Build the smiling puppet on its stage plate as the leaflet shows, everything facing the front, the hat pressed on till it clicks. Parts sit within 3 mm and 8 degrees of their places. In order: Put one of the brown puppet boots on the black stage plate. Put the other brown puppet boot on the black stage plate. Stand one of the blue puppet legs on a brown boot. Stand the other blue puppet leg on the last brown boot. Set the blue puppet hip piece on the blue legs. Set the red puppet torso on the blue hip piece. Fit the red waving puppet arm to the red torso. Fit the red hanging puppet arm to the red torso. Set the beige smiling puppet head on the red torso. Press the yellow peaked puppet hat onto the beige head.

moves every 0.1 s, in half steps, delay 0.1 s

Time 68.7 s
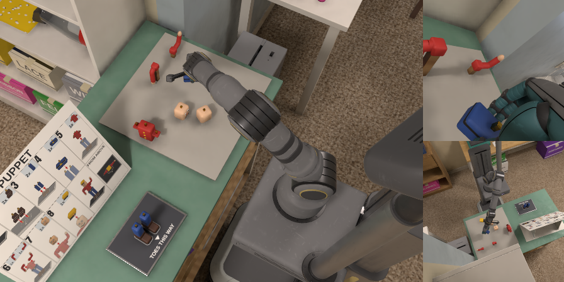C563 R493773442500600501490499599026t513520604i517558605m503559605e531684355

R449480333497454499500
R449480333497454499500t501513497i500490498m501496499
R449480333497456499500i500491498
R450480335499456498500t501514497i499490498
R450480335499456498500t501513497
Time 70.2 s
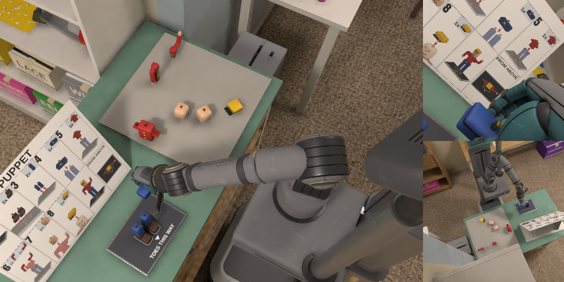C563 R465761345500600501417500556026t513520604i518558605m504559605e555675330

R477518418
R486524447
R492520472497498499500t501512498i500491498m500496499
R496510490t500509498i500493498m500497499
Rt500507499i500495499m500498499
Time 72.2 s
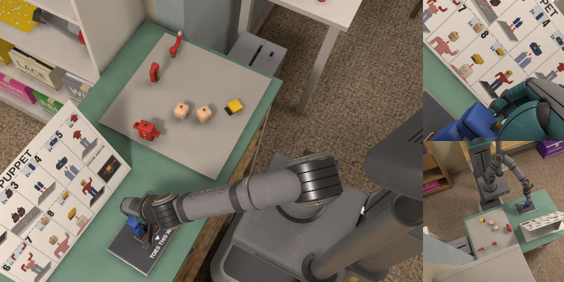C563 R461764331500600500415501552027t513519605i518557606m504558605e552678324

R509502499t501507499i500496499
R506504501t501511498i499494499
R502506503t501517496i499491498m500496499
R501510502t501518496i499490498m500495499
R500512500t501515497
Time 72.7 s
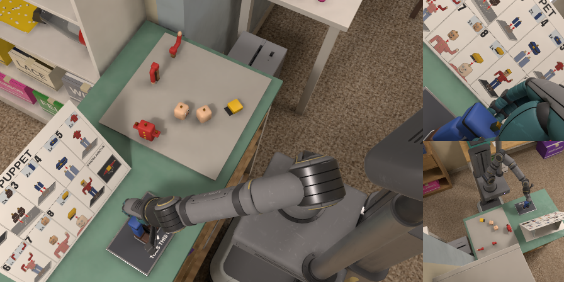C563 R462765331499600501415499553026t513520604i517558606m504558605e553679322

R500514500t501512497i500491498m500496499
R498516501t501509498i500492498
R499516503t500507498i500494498m500498499
R499512503t500505499i500495499
Rt500504499i500497499
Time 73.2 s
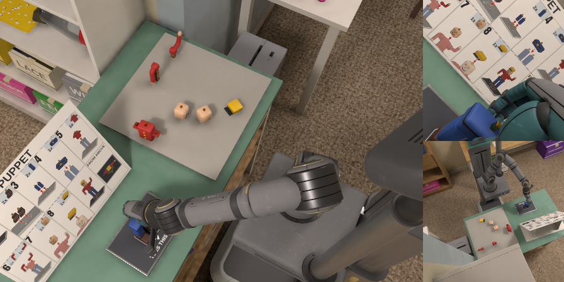C563 R462768331500600501415499553026t513519605i518557605m504558605e552680320

Rt501506499i500496499
Rt501510498i500494499
Rt501513497i500493498m500497499
Rt501515497i500491498m500496499
Rt501511497i500493498m500497499
Rt500503500i500498500m500499500
Rt500499500i500501500m500501500
Rt500498500i500502500
Rt500498500i500502500m500502500
Rt500497500i500502500m500503500
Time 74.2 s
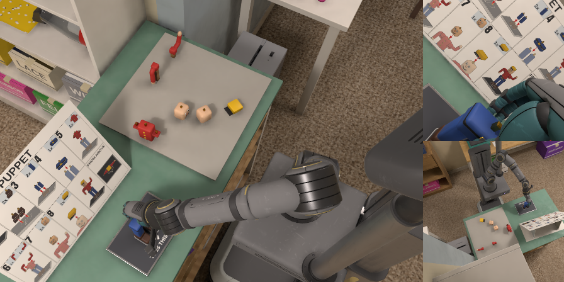C563 R462769330499600501415499553030t512518604i518560606m503560605e552680320

Rt500494500i500507500m500506500
Rt500490500i500512500m500511500
hold
hold
hold
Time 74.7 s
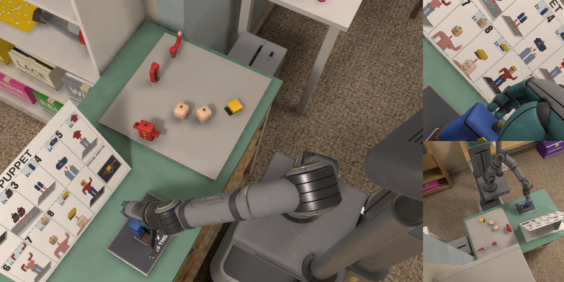C563 R462769330499600501415499553050t512508605i518571606m503571605e552680320

hold
R501496502
R501476502
R502452506500502500500
R509426518498510501500
R522418538497524502500
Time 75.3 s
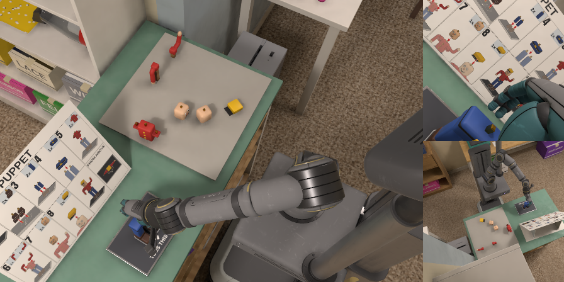C563 R462763331499600501416499554052t512507605i518572606m503571605e554678323

R539442570495542503500
R555476595493560504500
R563506611493570507500
R566522619493576507500
R560528625495578508500
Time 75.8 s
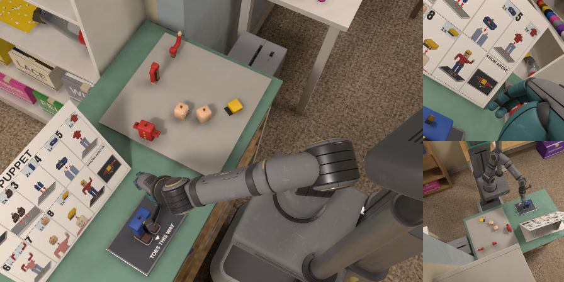C563 R472758350495600497446500584052t512507605i518572606m503571605e560674329

R551528629496578509500
R534528632496578509500
R516530634498578511500
R494530634499578510500
R479530632500578512500
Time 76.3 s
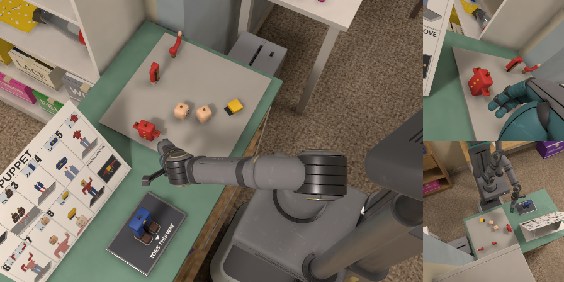C563 R477763373487599499491500600052t512507605i518572606m503571605e551678324

R467530627502574511500
R462530623501570509500
R463530613501556509500
R467532601502542506500
R474536578500526504500
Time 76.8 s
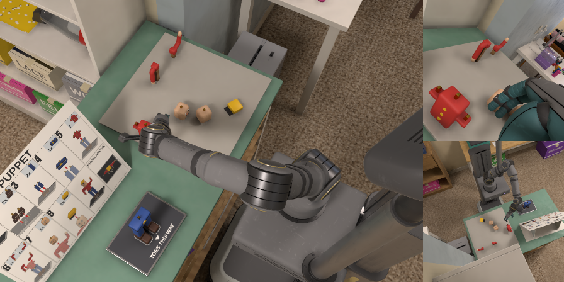C563 R469769396483598507535500594052t512507605i518572606m503571605e528691326

R483538556
R490528532
hold
hold
hold
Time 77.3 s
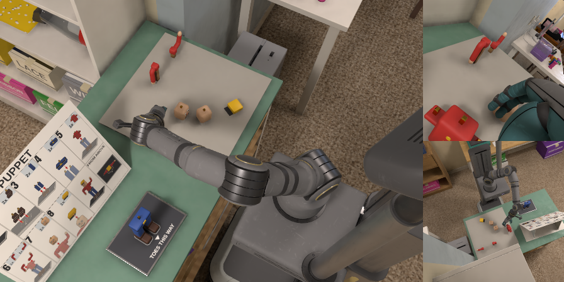C563 R466774403482598508540500592052t512507605i518572606m503571605e522696330

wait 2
R490514506
R479526511
R472536515
R470538516
R475534513
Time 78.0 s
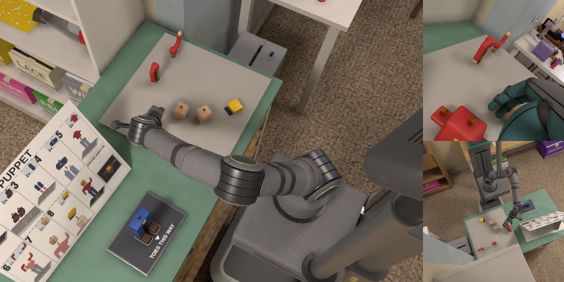C563 R463779405482598508540500592052t512507605i518572606m503571605e518700332

R480528510
R487518506
R494508506
hold
hold
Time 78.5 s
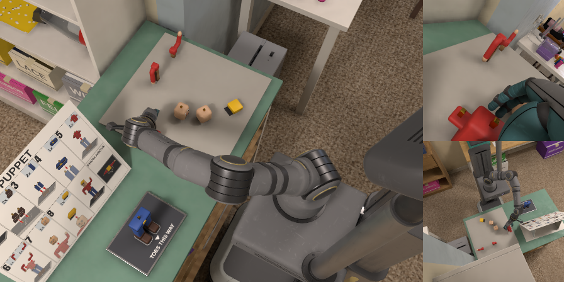C563 R460782406482598508540500592052t512507605i518572606m503571605e515703333

hold
Rt500507500i500495500m500495500
Rt500512500i500490500m500489500
Rt500513500i500489500m500488500
Rt500504500i500498500m500499500
Rt502517496i499489498m500495499
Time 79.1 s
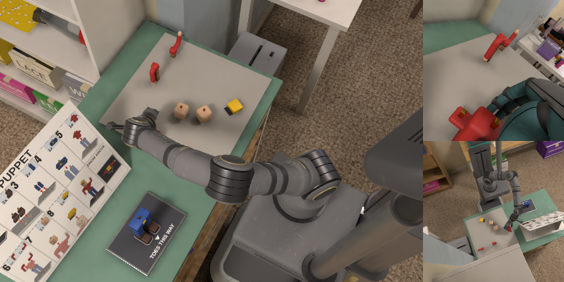C563 R460782406482598508540500592031t512518605i518562606m503561605e515703333

Rt503530489i499480494m500491497
Rt505540480i499472489m500484495
hold
R501488497t504536483m501485495
R500468488t504532486i498477492m501486496
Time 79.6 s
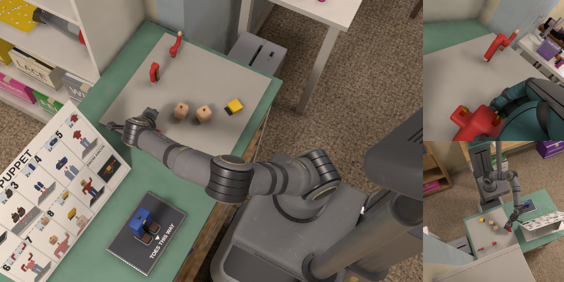C563 R460782406482598508540500592026t513523604i519560605m503561605e516703333

R500450467500492500500t503527489i498481494m500489497
R501440438500478500500t503521493i498486496m500491498
R502438413500460500500t502514496i499490498m500494498
R503440396500444500500t502510498i500493499m500495499
R503442389500434500500t501507498i500495499m500496499
